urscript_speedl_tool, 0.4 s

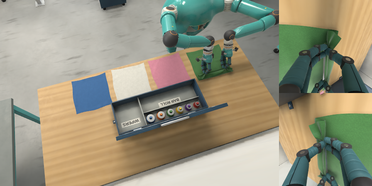R 467 1148 653, 14 87 -47, -25 49 83, 0, tips 0 -8 146, 12 3 147, -12 5 147. L 615 1147 695, 15 86 -49, 24 -51 -83, 0, tips 0 7 146, 12 -4 147, -12 -4 148. Base. Camera 1180, -2 92 39, 100 2 0

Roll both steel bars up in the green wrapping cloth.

speedl(in_tool([0.001, 0.006, -0.006, -0.02, 0.01, -0.01]), a=5) # right
rq_move(217) # right
set_thumb([0.000, -0.068, 0.018]) # right
set_index([0.000, 0.067, 0.014]) # right
set_middle([0.000, 0.063, 0.013]) # right
speedl(in_tool([-0.001, -0.007, -0.008, 0.02, 0.00, 0.00]), a=5) # left
rq_move(217) # left
set_thumb([0.000, 0.068, 0.016]) # left
set_index([0.000, -0.065, 0.011]) # left
set_middle([0.000, -0.069, 0.011]) # left
set_base([0.000, 0.000, 0.000])
